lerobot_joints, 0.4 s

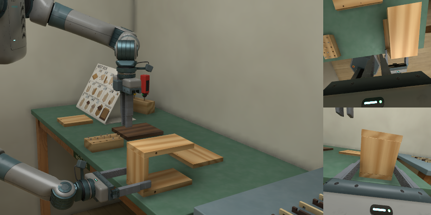R joints -11 -4 14 83 109 -47 -118, 542 -167 46, 88 48 1, 48 -88 0, 119. L joints 70 11 -90 102 70 -90 120, 502 -51 203, 1 0 -100, 48 -87 1, 19. Torso joints 879. Base. Camera 525 -1381 599, 7 97 -25, 100 -7 3
{"right_j1.pos": -11.5, "right_j2.pos": -4.5, "right_j3.pos": 14.4, "right_j4.pos": 82.8, "right_j5.pos": 108.9, "right_j6.pos": -46.8, "right_j7.pos": -117.8, "right_grip.pos": 93, "left_j1.pos": 70.4, "left_j2.pos": 10.9, "left_j3.pos": -89.9, "left_j4.pos": 102.4, "left_j5.pos": 69.5, "left_j6.pos": -90.3, "left_j7.pos": 120.4, "left_grip.pos": 15, "t1.pos": 879.1, "forward.pos": 0.0, "left.pos": 0.0, "turn_left.pos": 0.0}

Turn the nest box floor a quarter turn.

{"right_j1.pos": -15.7, "right_j2.pos": -1.7, "right_j3.pos": 9.3, "right_j4.pos": 92.6, "right_j5.pos": 108.4, "right_j6.pos": -40.1, "right_j7.pos": -97.4, "right_grip.pos": 85, "left_j1.pos": 67.0, "left_j2.pos": 28.5, "left_j3.pos": -92.1, "left_j4.pos": 119.1, "left_j5.pos": 65.7, "left_j6.pos": -88.5, "left_j7.pos": 120.3, "left_grip.pos": 15, "t1.pos": 879.5, "forward.pos": -0.1, "left.pos": 0.1, "turn_left.pos": 0.0}
